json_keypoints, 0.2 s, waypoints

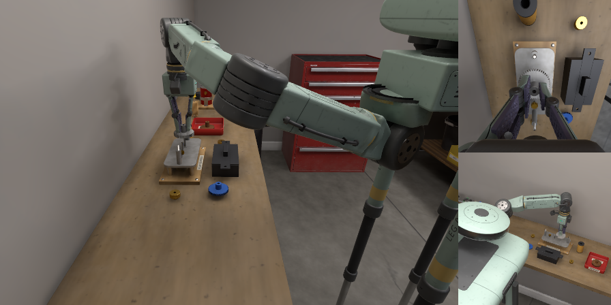R 703 -192 124, 0 0 -100, -100 0 0, 14. Base. Camera 570 534 406, 0 -89 -46, -100 0 1
{"arm": {"points": [703.5, -191.5, 244.4, 720.4, -191.7, 124.3, 686.2, -191.7, 124.4]}, "base": [0.0, 0.0, 0.000]}

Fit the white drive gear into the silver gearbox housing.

{"arm": {"points": [703.6, -191.3, 243.2, 717.3, -191.4, 123.2, 689.6, -191.4, 123.2]}, "base": [-0.1, 0.1, 0.000]}
